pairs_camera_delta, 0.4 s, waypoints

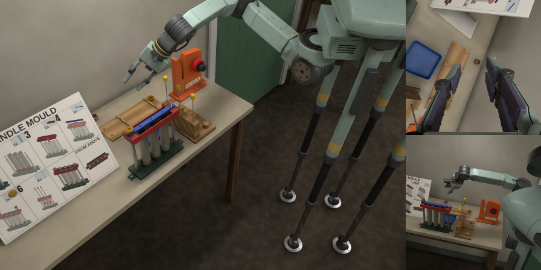R -231 -182 1191, -65 56 51, -75 -59 -30, 38. Base. Camera 1003, 1 -69 -73

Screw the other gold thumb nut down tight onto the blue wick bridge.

position x=+3 y=-55 z=+120 rotation rx=+15.1 ry=-9.2 rz=-18.0 | base forward=+0 left=+0 turn_left=+0.0
